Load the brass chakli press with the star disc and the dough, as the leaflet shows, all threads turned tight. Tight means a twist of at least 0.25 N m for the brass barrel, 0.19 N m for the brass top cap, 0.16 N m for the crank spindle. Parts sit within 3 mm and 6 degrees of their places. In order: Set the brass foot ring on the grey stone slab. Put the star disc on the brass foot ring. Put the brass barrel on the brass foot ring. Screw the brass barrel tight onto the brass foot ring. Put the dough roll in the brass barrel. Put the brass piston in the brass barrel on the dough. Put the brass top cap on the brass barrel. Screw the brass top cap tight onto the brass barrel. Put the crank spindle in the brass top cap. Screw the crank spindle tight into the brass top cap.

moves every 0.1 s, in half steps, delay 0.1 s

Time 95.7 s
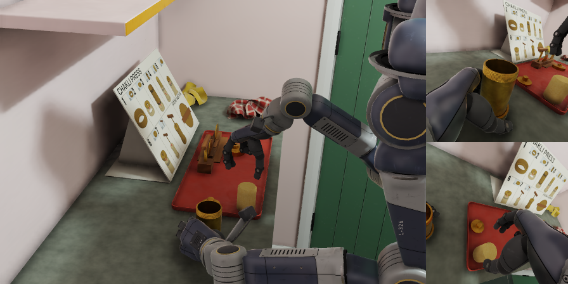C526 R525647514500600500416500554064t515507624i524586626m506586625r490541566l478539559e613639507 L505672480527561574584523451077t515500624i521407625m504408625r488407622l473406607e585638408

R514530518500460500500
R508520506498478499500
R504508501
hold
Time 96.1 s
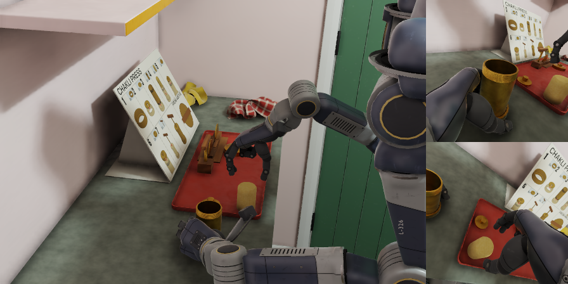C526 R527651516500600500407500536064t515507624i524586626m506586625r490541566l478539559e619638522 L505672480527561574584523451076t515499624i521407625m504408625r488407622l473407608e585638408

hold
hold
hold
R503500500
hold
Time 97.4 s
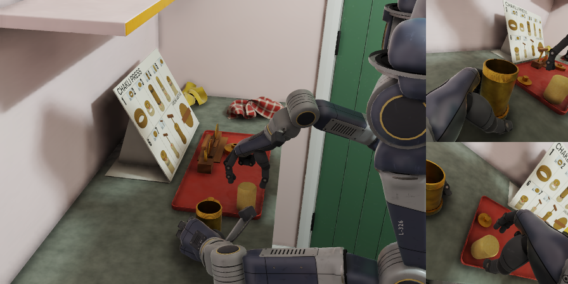C526 R527657516500600500407500537064t515507624i524586626m506586625r490541566l478539559e621637527 L505672480527561574584523451076t515499624i521407625m504408625r488407622l473407608e585638408

R501524498
R501514498
hold
hold
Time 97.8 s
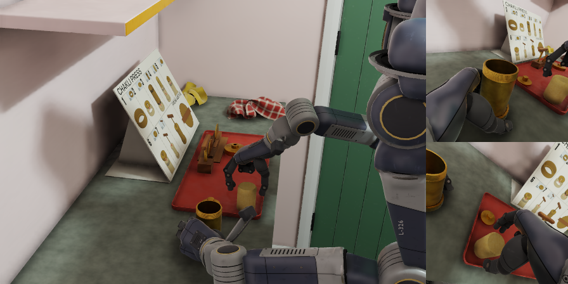C526 R527662516500600500407500537064t515507624i524586626m506586625r490541566l478539559e623635530 L505672480527561574584523451076t515499624i521407625m504408625r488407622l473407608e585638408

Rt500505500i500496500m500496500
Rt500513500i500489500m500488500
Rt500513500i500488500m500488500
Rt500501500i500499500m500499500
Rt500504500i500499500m500499500r500500498l501500499
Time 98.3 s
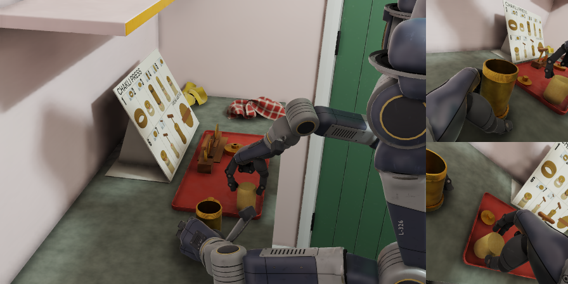C526 R527662516500600500407500537045t515517624i524577626m506577625r490541566l478539559e623635530 L505672480527561574584523451076t515499624i521407625m504408625r488407622l473407608e585638408

Rt500503500i500496500m500496500r500499500l501500500
Rt500504500m500495500r500500501
Ri500498500m500499500r500500501
R503496500t500505499i499498499m500498499r500500498l500500499
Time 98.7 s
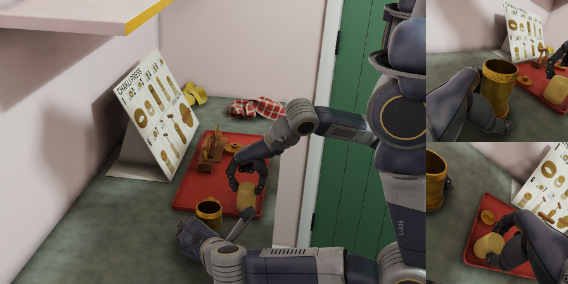C526 R527662516500600500407500537040t515519624i524574626m506574626r490540566l479539559e623635530 L505672480527561574584523451076t515499624i521407625m504408625r488407622l473407608e585638408

R503484500r500500497l500500498
R503470500r500500497l500500497
R501458498i500498500r500500497
R501454498r500501498l500501498
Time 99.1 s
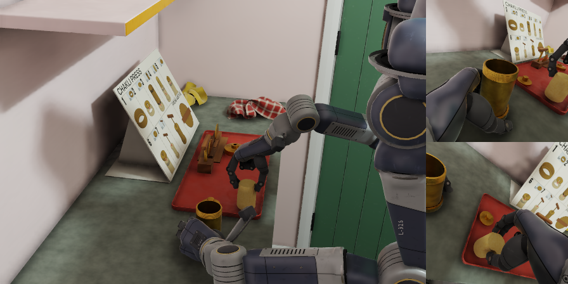C526 R527659516500600500407500537037t515521624i523573625m506573625r490540563l479539557e622636529 L505672480527561574584523451076t515499624i521407625m504408625r488407622l473407608e585638408

R501458498r500501498
R503466500
R503480500
hold
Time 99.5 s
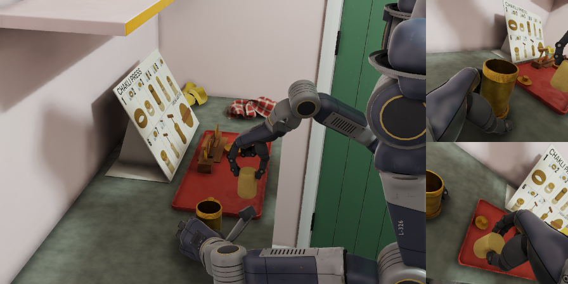C526 R527649516500600500407500537037t515521624i524573625m506573625r490541561l478540555e618638519 L505672480527561574584523451076t515499624i521407625m504408625r488407622l473407608e585638408

hold
hold
R497482488502498504500
R490464473503496510500
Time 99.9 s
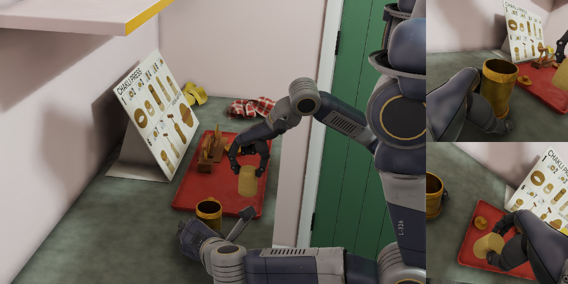C526 R527649516500600500407500537037t515521624i524573625m506573625r490541561l478540555e618638519 L505672480527561574584523451076t515499624i521407625m504408625r488407622l473407608e585638408

R480454453505492514500
R472450437505490516500
R467450424505490516500
R464454417504490518500
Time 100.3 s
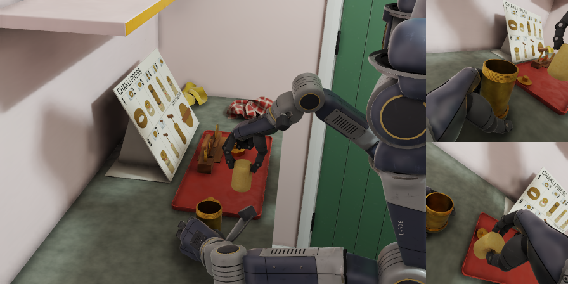C526 R522640507491600503406490532037t515521624i524573625m506573625r490541561l478540555e613639509 L505672480527561574584523451076t515499624i521407625m504408625r488407622l473407608e585638408

R461460414504490518500
R461464414506490519500e478492456
R465472420505488521500e483494473
R469482430503490520500
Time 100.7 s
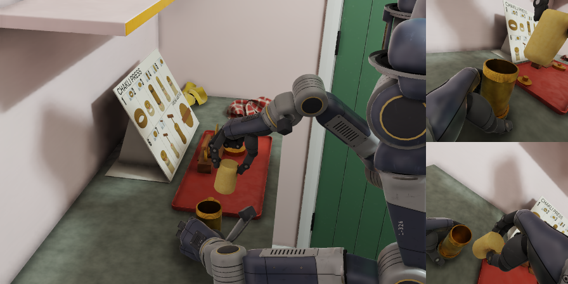C526 R512631486476597506406475523037t515521624i524573625m506573625r490541561l478540555e607637494 L505672480527561574584523451076t515499624i521407625m504408625r488407622l473407608e585638408

R480502453502492514500
R492518477501494508500
R499518494
hold
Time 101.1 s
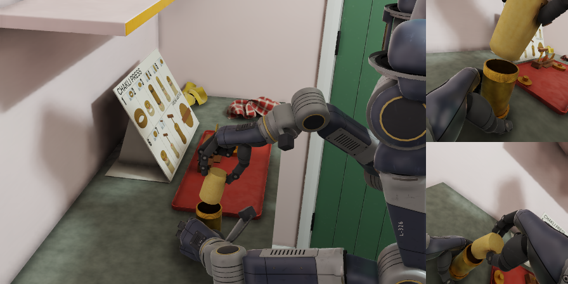C526 R507631478467594507407467517037t515521624i524573625m506573625r490541561l478540555e607638495 L505672480527561574584523451076t515499624i521407625m504408625r488407622l473407608e585638408

R504500501499500502500
hold
R503498500
hold
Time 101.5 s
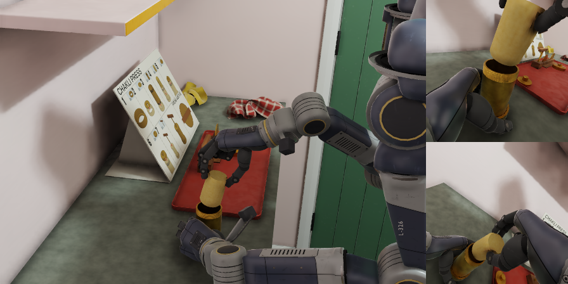C526 R507632478466594506408466517037t515521624i524573625m506573625r490541561l478540555e608638497 L505672480527561574584523451076t515499624i521407625m504408625r488407622l473407608e585638408

R502498501
R502502501
R499506502
R499510502
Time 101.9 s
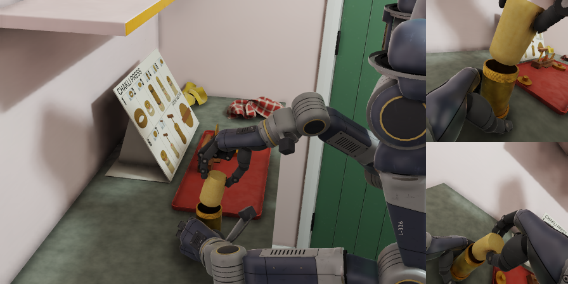C526 R507633478466594506408466517037t515521624i524573625m506573625r490541561l478540555e608638497 L505672480527561574584523451076t515499624i521407625m504408625r488407622l473407608e585638408

R499512502
R502508501
R506504499
R508500499500500497500
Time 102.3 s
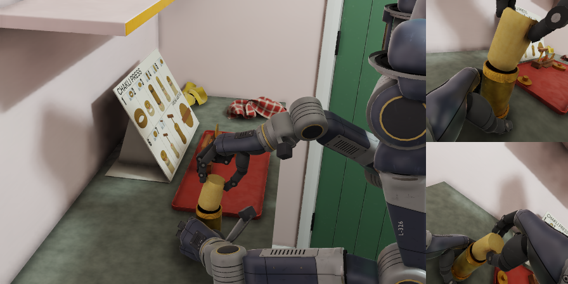C526 R507635478466594506408466517037t515521624i524573625m506573625r490541561l478540555e608638499 L505672480527561574584523451076t515499624i521407625m504408625r488407622l473407608e585638408

R506498499499500494500
R497498500497500488500
R488500503497500478500
R482500504495500469500
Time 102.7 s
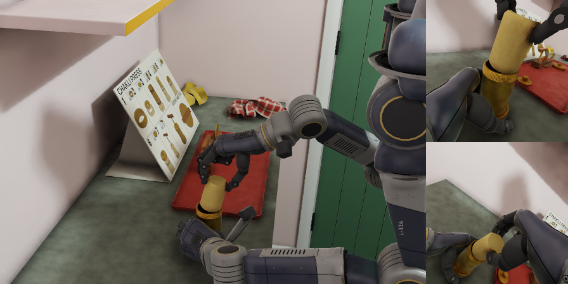C526 R507636478473596505405473518037t515521624i524573625m506573625r490541561l478540555e605637492 L505672480527561574584523451076t515499624i521407625m504408625r488407622l473407608e585638408

R480502503494500468500
R482504501496500472500
R486506502497500478500
R492508504498500486500
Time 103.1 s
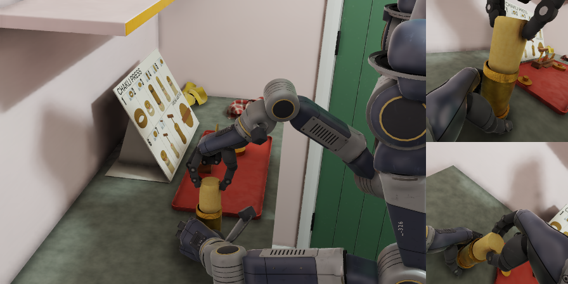C526 R503637478495600501402495518037t515521624i524573625m506573625r490541561l478540555e594631479 L504673480527561574584523451076t515499624i521407625m504408625r488407622l473407608e585638408

R498514503499500494500
R499518502
R500520500
R502522501
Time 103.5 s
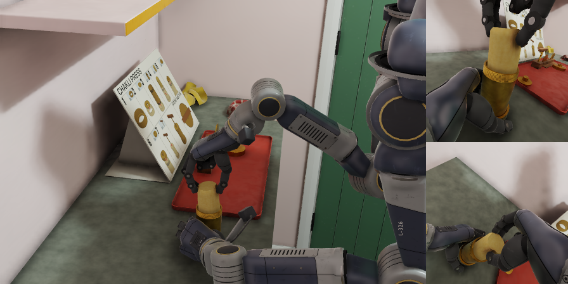C526 R502640479500600500402500518037t515521624i524573625m506573625r490541561l478540555e593630479 L505672480527561574584523451076t515499624i521407625m504408625r488407622l473407608e585638408

R502524501
R502522501
R503522500
R503516500t500503500
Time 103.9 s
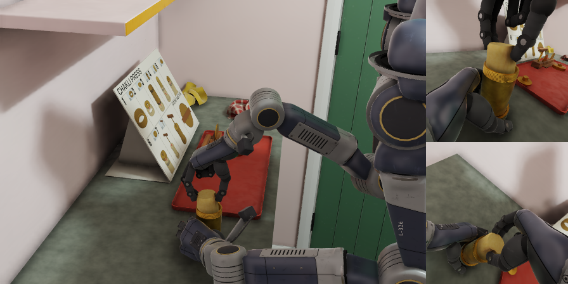C526 R502645479500600500402500518037t515521624i524573625m506573625r490541561l478540555e595632482 L505672480527561574584523451076t515499624i521407625m504408625r488407622l473407608e585638408

R503508502
Rm500499500
Ri500498500
Rt500504500
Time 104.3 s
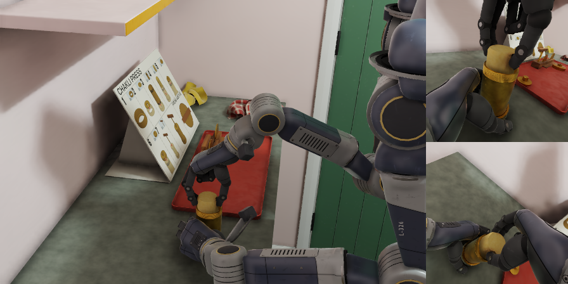C526 R502647479500600500402500518036t515521624i524572625m506572625r490541561l478540555e596633483 L505672480527561574584523451076t515499624i521407625m504408625r488407622l473407608e585638408

hold
Rt500501500i500502500m500502500r500500501l501499501
Rt500494500i500507500m500507501r500500502l500500502
Rt500491500i500510500m500510501r500501503l500500502
Rt500491500r500500503l500500502
Rl500500502
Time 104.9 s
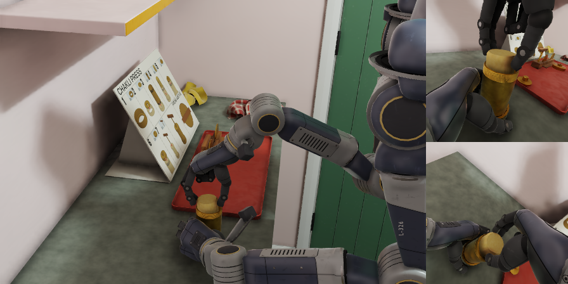C526 R502648479500600500402500518050t515515624i524580625m506580626r490541563l478540557e596633483 L505672480527561574584523451076t515499624i521407625m504408625r488407622l473407608e585638408

R503500500t500498500
Rr500499501l500499501
R503496500t500506500i500496500m500495500r500499501l501499501
R502480501t500512500i500488500m500488500
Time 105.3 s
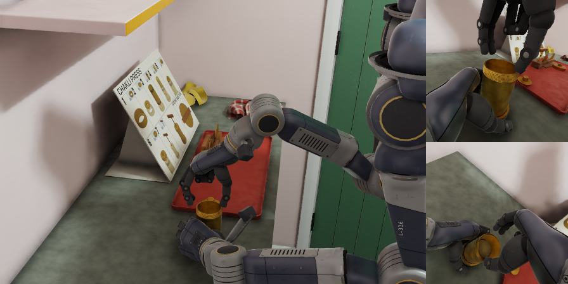C526 R502648479500600500402500518056t515511624i524582625m506582626r490540565l478540559e596633483 L505672480527561574584523451076t515499624i521407625m504408625r488407622l473407608e585638408

R501466508t500505500i500498500m500498499
R503472537500498500500i500498500m500498500
R506486566500496500500t500504500i500496500m500496500
R508508588500496500500t500504500i500495500m500495500
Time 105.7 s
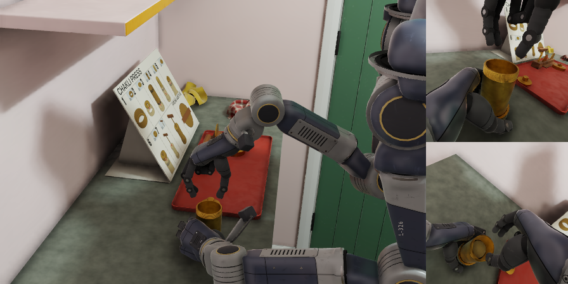C526 R502643484500600500402500517043t515518625i524576625m506576625r490540566l479539559e594633483 L505672480527561575584523451076t515499624i521407625m504408625r488407622l473407608e585638408

R508524598500496500500t500505500i500495500m500496500
R508536598500496500500t500504499m500498499
R507544595499496502500t500500499i500499500m500499500
R507552585499496502500t500500499e516510529
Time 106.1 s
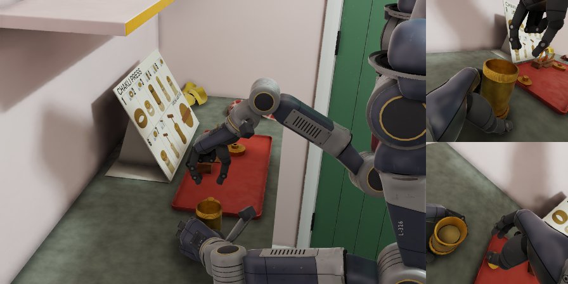C526 R503647502500600500401500515032t515523624i524570625m506571625r490540566l479539559e595635490 L505672480527561574584523451076t515499624i521407625m504408625r488407622l473407608e585638408

R505554571t500499500
R504550548500498500500t500500501
R504540528
R503522510
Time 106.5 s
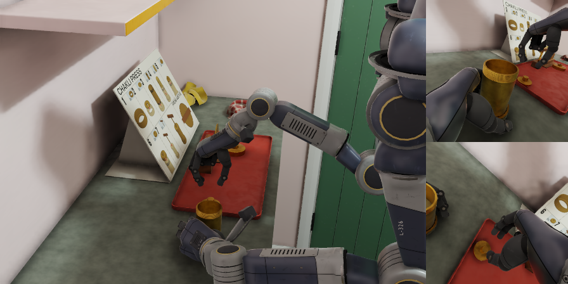C526 R504660518500600499401500512032t515523624i524570625m506570625r490540566l479539559e599637496 L505672480527561574584523451076t515499624i521407625m504408625r488407622l473407608e585638408

hold
R501500498
hold
R503502500
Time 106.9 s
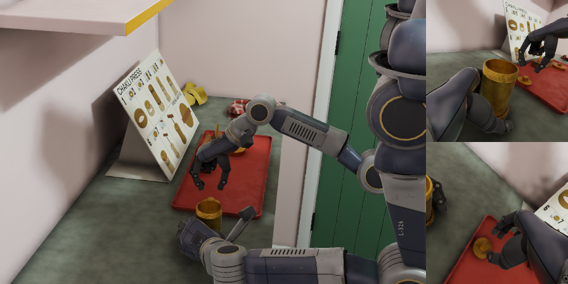C526 R504662519500600500401500512032t515523625i524570625m506570625r490540566l479539559e600637497 L505672480527561574584523451076t515499624i521407625m504408625r488407622l473407608e585638408

R501512498
R501526498502498501500
R501532498
R503530500
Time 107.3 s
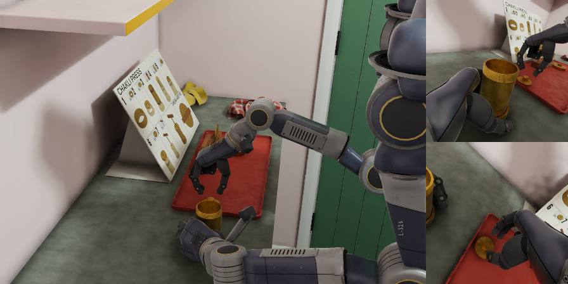C526 R504666519500600500401500511032t515523625i524570625m506570625r490540566l479539559e601638498 L505672480527561574584523451076t515499624i521407625m504408625r488407622l473407608e585638408

R503528500
R503524500
R501514498500500500500
hold
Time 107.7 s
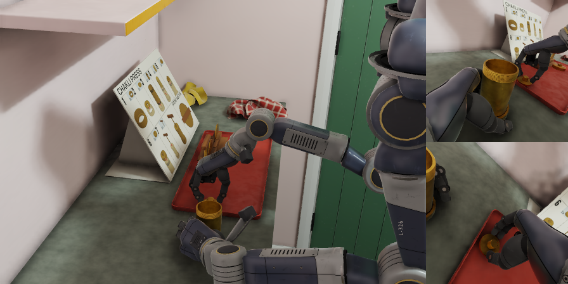C526 R504672519500600500401500511032t515523625i524570625m506570625r490540566l479539559e604638500 L505672480527561574584523451076t515499624i521407625m504408625r488407622l473407608e585638408

hold
Rt500505500i500495500m500496500
Rt500513500i500488500m500488500
Rt500513500i500487500m500488500
Rt500503499i500498499m500499499
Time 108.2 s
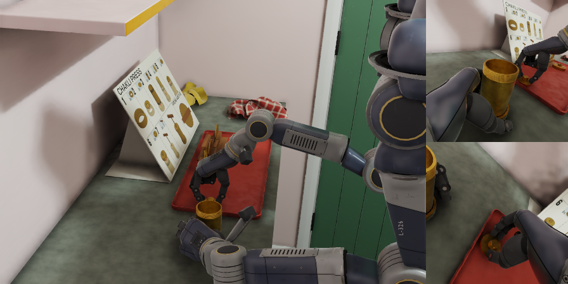C526 R504672518500600500401500511017t515531625i524563626m506563626r490540566l479539559e604638500 L505672480527561574584523451076t515499624i521407625m504408625r488407622l473407608e585638408

Rt501506497i499499498m500499498r500500499l500500499
Rt501512495i499496497m500496497r500500497l500500497
R503496500t501510497i499496499m500496499
R503482500t500506498r500500497l501500497
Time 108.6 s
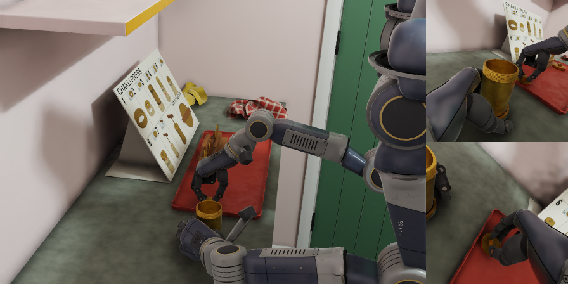C526 R504672518500600500401500511011t515535623i524561624m506561624r490540565l479539558e604638500 L505672480527561574584523451076t515499624i521407625m504408625r488407622l473407608e585638408

R501468498t501507498i499496499r500500497l501501498
R500458500i499495499m500496498l501501498
R500454500t501509498i499494499m500495498r500500497l500500498
R503456500t501511497i499493498m500494498l500500498
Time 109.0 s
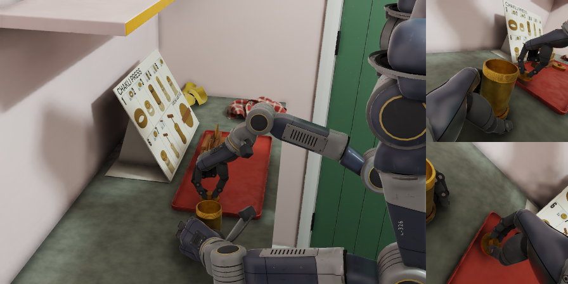C526 R504666519500600500401500511011t515535623i523561625m506561625r490540561l479540555e602638499 L505672480527561574584523451076t515499624i521407625m504408625r488407622l473407608e585638408

R503464500t501513496m500494498r500501497l500500498
R503480500i499493497l500501498
Rt501514495i499492497m499493497
Rr499501499l500501499
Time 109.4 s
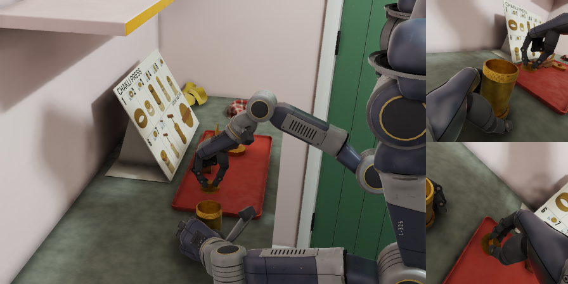C526 R504659518500600500401500511010t515536624i524560625m506560625r491541558l479540553e599637497 L505672480527561574584523451076t515499624i521407625m504408625r488407622l473407608e585638408

Rm500492497r499501499l500501499
R501494498
R500478493
R502460484i498493498r500502499e481492479
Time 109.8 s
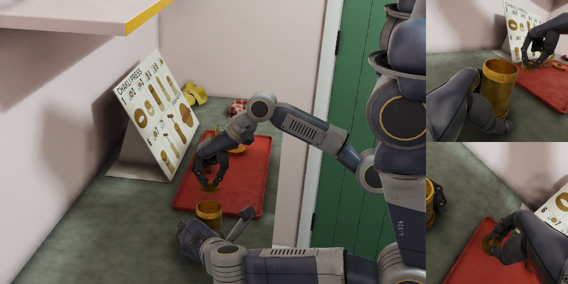C526 R504659518500600500401500511009t515536623i524559625m506560625r490541557l478542551e599637497 L505672480527561574584523451076t515499624i521407625m504408625r488407622l473407608e585638408

R501448461
R501442438
R501446421
R501454411
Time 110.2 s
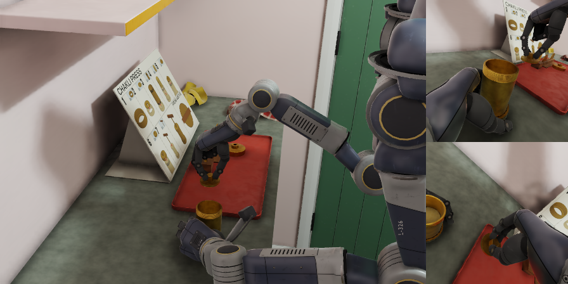C526 R504648508500600500401500511009t515536623i524559625m507560625r490543556l478542551e594635490 L505672480527561574584523451076t515499624i521407625m504408625r488407622l473407608e585638408

R501464404
R501472404e496486462
R502484410
R502496420
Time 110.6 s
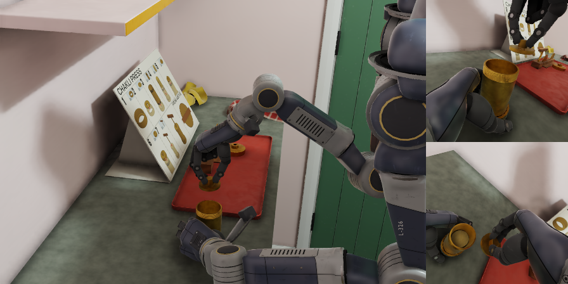C526 R504641488500600500401500511009t515536623i524559625m507560625r490543556l478542551e594633483 L505672480527561574584523451076t515499624i521407625m504408625r488407622l473407608e585638408

R501510448
R502520477
R502516494
R502506501
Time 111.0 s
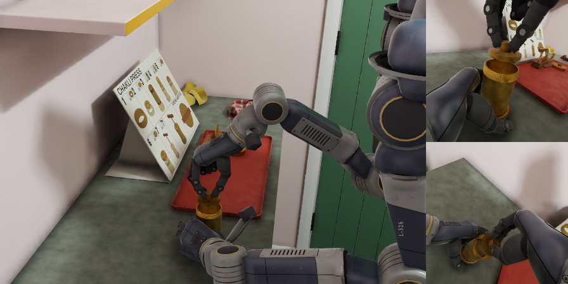C526 R503643478500600501401500511009t515536623i524559625m507560625r490543556l478542551e595633483 L505672480527561574584523451076t515499624i521407625m504408625r488407622l473407608e585638408

hold
hold
hold
Rt503514496m499492496
R504500501499500502500
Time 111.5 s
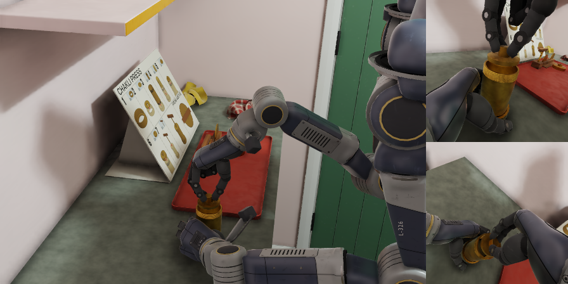C526 R503644478500600500401500511009t515536623i524559625m507560625r490543556l478542551e595633483 L505672480527561574584523451076t515499624i521407625m504408625r488407622l473407608e585638408

R504504501496500505500
R504508501495500506500
R504510501
R504512501498500503500
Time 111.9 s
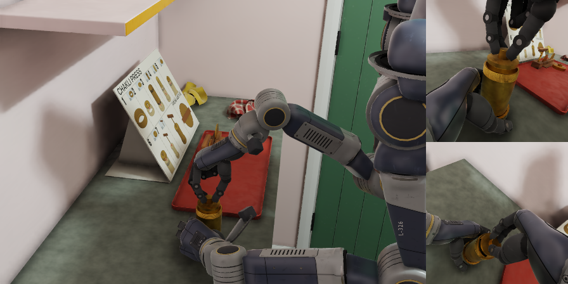C526 R504645478497600498401497511009t516536624i524559625m506560624r490543556l478542551e598634485 L505672480527561574584523451076t515499624i521407625m504408625r488407622l473407608e585638408

R503514500
R503514500t501514495
R503512500
R502510501
